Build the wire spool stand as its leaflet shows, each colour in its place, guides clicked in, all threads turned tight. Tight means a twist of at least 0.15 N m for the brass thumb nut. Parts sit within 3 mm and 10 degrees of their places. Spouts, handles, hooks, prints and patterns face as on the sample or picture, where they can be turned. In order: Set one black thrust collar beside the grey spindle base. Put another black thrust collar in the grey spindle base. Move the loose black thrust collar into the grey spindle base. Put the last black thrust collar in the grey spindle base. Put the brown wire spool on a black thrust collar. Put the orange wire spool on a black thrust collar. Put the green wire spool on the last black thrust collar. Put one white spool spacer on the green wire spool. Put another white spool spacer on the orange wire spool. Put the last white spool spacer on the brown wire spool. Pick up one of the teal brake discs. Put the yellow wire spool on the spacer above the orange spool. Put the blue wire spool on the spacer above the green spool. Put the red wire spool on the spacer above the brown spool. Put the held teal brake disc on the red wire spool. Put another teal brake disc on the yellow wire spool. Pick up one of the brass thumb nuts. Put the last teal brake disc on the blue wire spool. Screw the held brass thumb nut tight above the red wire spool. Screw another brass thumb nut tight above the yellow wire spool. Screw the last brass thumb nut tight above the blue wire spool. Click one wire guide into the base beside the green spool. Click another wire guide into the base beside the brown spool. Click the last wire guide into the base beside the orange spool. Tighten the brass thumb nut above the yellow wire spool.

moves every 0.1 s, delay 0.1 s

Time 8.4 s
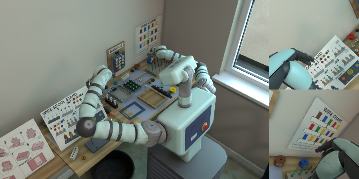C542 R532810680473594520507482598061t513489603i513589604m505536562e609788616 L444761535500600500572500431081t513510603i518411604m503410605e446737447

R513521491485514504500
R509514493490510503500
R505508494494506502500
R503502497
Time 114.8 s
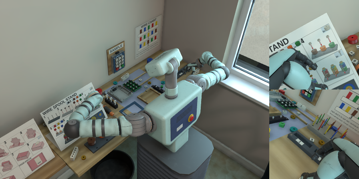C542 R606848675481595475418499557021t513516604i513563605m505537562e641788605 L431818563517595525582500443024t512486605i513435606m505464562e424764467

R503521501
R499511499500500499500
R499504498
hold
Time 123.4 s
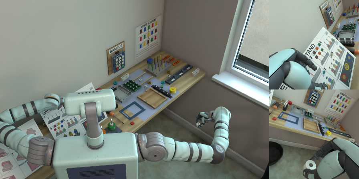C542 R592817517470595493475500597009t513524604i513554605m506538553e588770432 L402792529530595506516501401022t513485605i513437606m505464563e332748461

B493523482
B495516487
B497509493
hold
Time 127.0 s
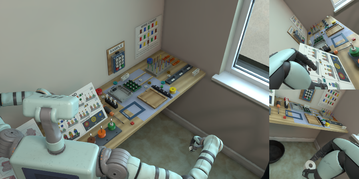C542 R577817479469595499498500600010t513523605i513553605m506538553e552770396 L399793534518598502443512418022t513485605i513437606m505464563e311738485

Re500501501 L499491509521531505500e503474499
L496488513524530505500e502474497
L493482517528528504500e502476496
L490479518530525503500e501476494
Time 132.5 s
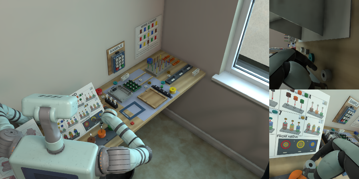C542 R446829533469595499498500600009t514524604i513554605m506538553e510800455 L347855557481585549407500464021t513484605i513437606m505464563e320755491

L501498499
hold
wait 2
R502498499 L502498499
L503497499
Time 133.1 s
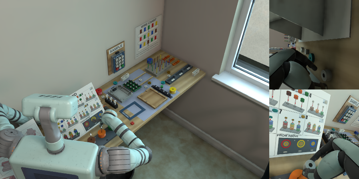C542 R447829533469595499498500600009t514524604i513554605m506538553e510800454 L347855557481585549407500464021t513484605i513437606m505464563e320755491

R502499499
hold
Rt499509497i501491497
hold
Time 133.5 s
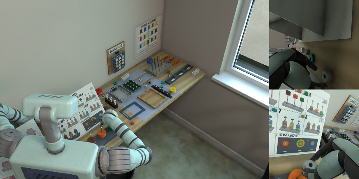C542 R447829533469595499498500600009t514524604i513554605m506538553e510800454 L347855557481585549407500464021t513484605i513437606m505464563e320755491

L501500498t500499500i500502500
R499499498 L500503498
R499501498 L500506499i500501500
R500504499 L500507499
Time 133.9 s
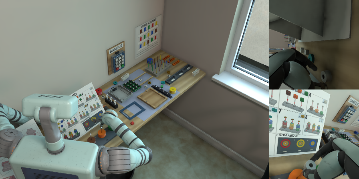C542 R447829532469595499498500600009t513524604i513554605m506538553e510800454 L347856557481585549407500464020t513483605i513439606m505464563e321757492

R500505499 L500506499t500495500i500505500
R500506499 L501503499t500494500i500506500
R501510499 L501500499t500494500i500506500
R501516498 Lt500494500i500506500
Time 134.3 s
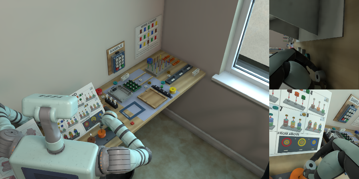C542 R446833533469595499498500600009t513524604i513554605m506538553e509801453 L347859557481585549407500464013t513479605i513443606m505464563e322759492

R501521498 L501498498t500495500i500506500
R501524499 Lt500497499i500504499
R501521499 Lt500493497i501508497m500500498
R501514499 Lt501489496i502512496m500500497
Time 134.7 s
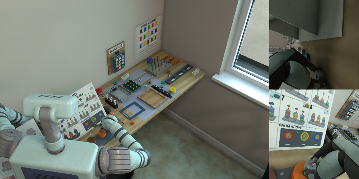C542 R446842532469595499498500600009t513524604i513554605m506538553e507804451 L347859557481585549407500464010t513477605i513446606m505464563e322759492

R501508498t501505499i501494499 Lt501488496
R501503498t500501500i500499500 Lt501488497m500500497
R501500499t500499500i500501500 Lt501492498i501507498
Rt500498500i500501500 Lt500495499i500505499m500500497
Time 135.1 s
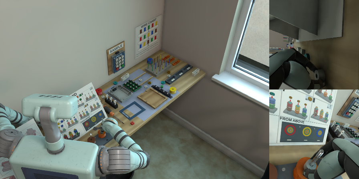C542 R447846532469595499498500600010t513524604i513555605m506538553e507804451 L347859557481585549407500464008t513476604i513447605m505463559e322759492

Rt500498500i500502500
Rt500497500i500502500 Lm500500498
Ri500503500
Rt500497500m500499504
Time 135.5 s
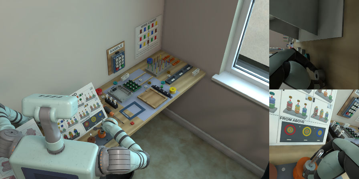C542 R447846532469595499498500600014t513521604i513558605m506538553e507804451 L347859557481585549407500464009t513476604i513446606m505463556e322759492

Ri500501500m500499506
R501495499t500493500i500506500m500499506 L501495499
R502490498t500488500i500512500m500500505 L501490499
R507482496t500484500i500516500 L501484499
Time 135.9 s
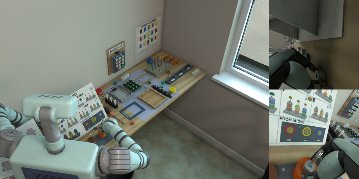C542 R447845532469595499498500600021t513516604i513562605m506536559e508804451 L347858557481585549407500464009t513476604i513446606m505463556e321757491

R514475492i500512500m500500502 L503479499501501500500
R523472487500499500500 L505476501502501499500
R531471484t500497500 L507474503503502499500e497484500
R535470482500498501500i500501500 L509471504505503499500
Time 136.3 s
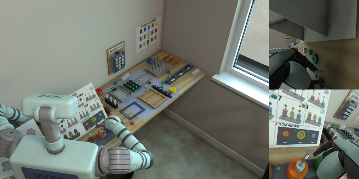C542 R454834529469595500497500600041t513503604i513576605m506536562e517801447 L348850558482584551406501465009t513476604i513446606m505463556e318751490

R537470482499498501500 L510469504505504499500
R536470482499498500500 L512467505505504499500
R536471482500498500500 L513464506507504498500
R536471481500498500500 L514460506508505498500
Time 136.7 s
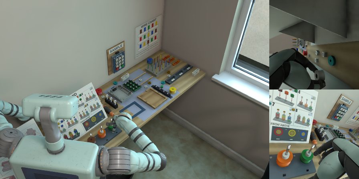C542 R470822521469595499495500600043t513501604i513577605m506536562e532793440 L353836561487580559405506471009t513476604i513446606m505463556e315743488

R536470481499498500500 L516457505508506497500e496480496
R536470482499498500500 L518455505508506497500
R536470482 L518454505508506497500i501507498
R533472483500499500500 L518454504508506497500i501506498
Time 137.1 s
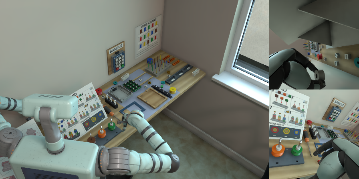C542 R486809513469595498492500600043t513501604i513577605m506536562e545781430 L360817565495572569403512480009t513476604i513446606m505463556e312735485

R528476486500498500500 L518455503508506496500
R521482489 L519455502509506496500e499483495
R513488493 L520455500509507496500
R507493496 L520456498508507496500
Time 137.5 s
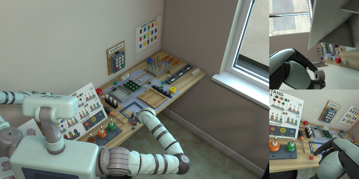C542 R497800508469595497490500600043t513501604i513577605m506536562e551772423 L369797566505563578402519491009t513477604i513446605m505463556e311727483

L520456496507507496500
L522458492506508496500
L523459487506509496500
L521465483504508496500
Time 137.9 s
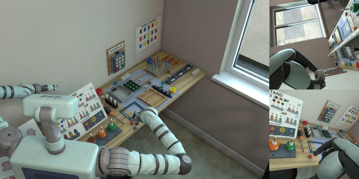C542 R498799507469595497490500600043t513501604i513577605m506536562e551771423 L379778564518554582403525505009t513477604i513446605m505463556e310721479

L518473480502507497500t501493498i501507498e500487494
L514483482501506498500t501492498i501508498m500500499
L509490487500504499500t501493499i501507499
L504495493t501495499i501505499
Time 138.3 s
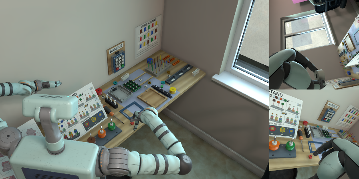C542 R498799507469595497490500600043t513501604i513577605m506536562e551771423 L386768557528551581405528515009t513476604i513447605m505463556e309717476

L501498497500501499500
hold
Lm500500501
hold
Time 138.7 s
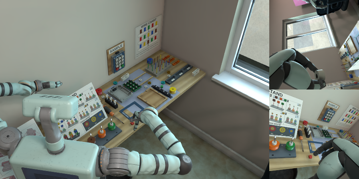C542 R498799507469595497490500600043t513501604i513577605m506536562e551771423 L387767556530551581406529516009t513477604i513446605m505463556e309717476

hold
hold
R500499499 L499499499
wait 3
L501500498
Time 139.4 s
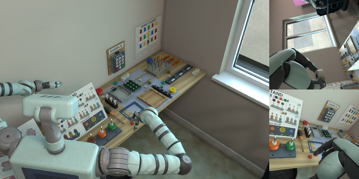C542 R498799507469595497490500600043t513501604i513577605m506536562e551772423 L387767556530551581406529516009t513477604i513446605m505463556e309717476

L503504497500501501500
L507510495499502502500
L510516493498502502500e500514507
L513520491497502502500e498520507
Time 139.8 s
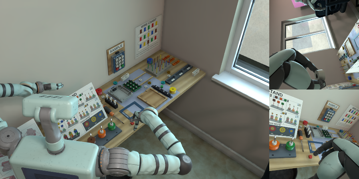C542 R498799507469595497490500600043t513501604i513577605m506536562e551771423 L390772554530553580405527518009t513477604i513446605m505463556e309720478

L513521489497502502500e498524507
L513522488497502503500e497529506
L514522488497502503500e496533505
L516526485497502503500
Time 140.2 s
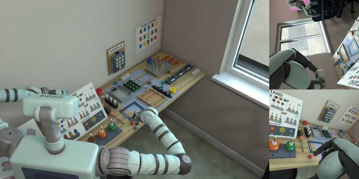C542 R498799507469595497490500600043t513501604i513577605m506536562e551772423 L396783550530558576405524519009t513477604i513446605m505463556e308733481

L519534481495502504500e500542505
L522539477494501505500e508535509
L526544473493500507500e515528514
L533549466491498509500e525523521
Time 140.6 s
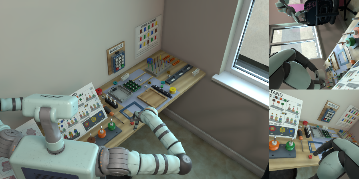C542 R498799507469595497490500600043t513501604i513577605m506536562e551772423 L406801540526567570403518519009t513477604i513446605m505463556e311749484

R500499499 L541549459489496510500t500494499i501506498e537519528
L542540460488493510500t500492499i501507498m500500499e543515529
L538527465489492509500t500491498i501508498e544512526
L532514472491492508500t501490497i501509497m500499498e541508521
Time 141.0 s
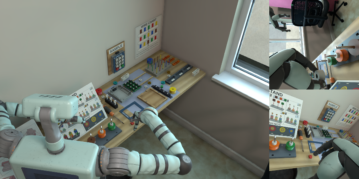C542 R498800507469595497490500600043t513501604i513577605m506536562e551772423 L423820524510580559401506508009t513476605i513447605m505463555e328757496

L525506479493492506500t501489497i501511497e534505515
L517502485495494504500t501490497m500499498e525502510
L509500491497497502500t501494499i501506499
Lt501495499i501505499m500500501
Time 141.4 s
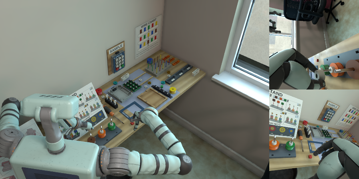C542 R498800507469595497490500600043t513501604i513577605m506536562e551772423 L431822517499585553400500499009t513476604i513447605m505462553e340759501

L499498499m500501502
hold
hold
hold
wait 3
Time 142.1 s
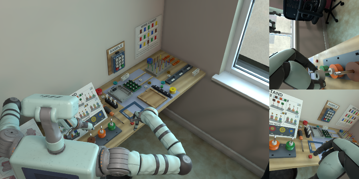C542 R498799507469595497490500600043t513501604i513577605m506536562e551772423 L431822517499585553400500499009t513476605i513446606m505463555e340759501

L498498500500499500500
hold
hold
L499502499
L499506499
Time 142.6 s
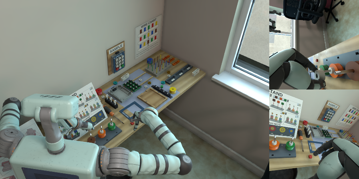C542 R498799507469595497490500600043t513501604i513577605m506536562e551772423 L431822517499585552400500498009t513476605i513446606m505463555e340759501

L500510499
L500514499
L499512498
L499507499
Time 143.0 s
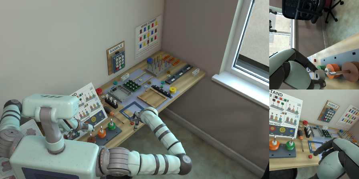C542 R498800507469595497490500600043t513501604i513577605m506536562e551772423 L431828517499585552400500498009t513476605i513446606m505463555e340763500

L499502499
hold
L499499499
hold
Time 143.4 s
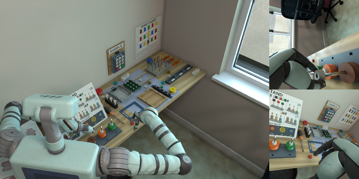C542 R498799507469595497490500600043t513501604i513577605m506536562e551772423 L431829517499585553400500498009t513476605i513446606m505463555e340764500

hold
L499500500
L499501501
L499502500
L499503500
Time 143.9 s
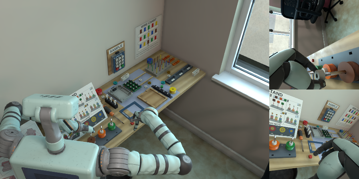C542 R498799507469595497490500600043t513501604i513577605m506536562e551772423 L431830517499585553400500498009t513476605i513446606m505463555e340765499

L499503500
L499502499
hold
L499499499
